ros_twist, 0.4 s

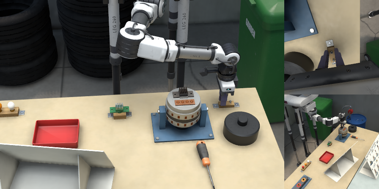R 578 250 30, 0 0 -100, -100 1 0, 20. Base. Camera 1876 -158 1261, -74 5 -67, 8 100 0

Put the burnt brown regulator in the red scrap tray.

twist: {linear: {x: 0.033, y: -0.068, z: 0.133}, angular: {x: 0.00, y: 0.00, z: 0.65}}
gripper: {position: 0.047}
cmd_vel: {linear: {x: 0.000, y: 0.000}, angular: {z: 0.000}}
